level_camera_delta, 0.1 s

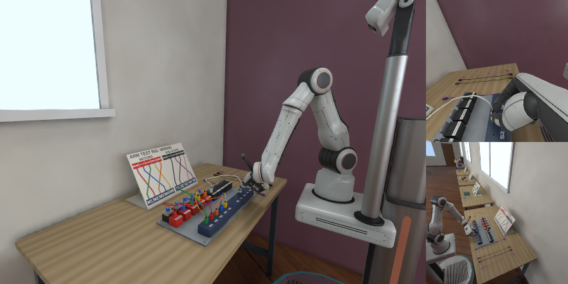R 167 438 1020, -50 71 50, 70 0 71, 0, tips 18 53 176, 23 78 178, 10 64 89, -14 61 79, -31 59 72. Base. Camera 533, 0 19 98, 100 -2 0

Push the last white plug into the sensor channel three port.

R500500500500500500501t505512497i502489497m500500500r500500500l501500500 B500500500
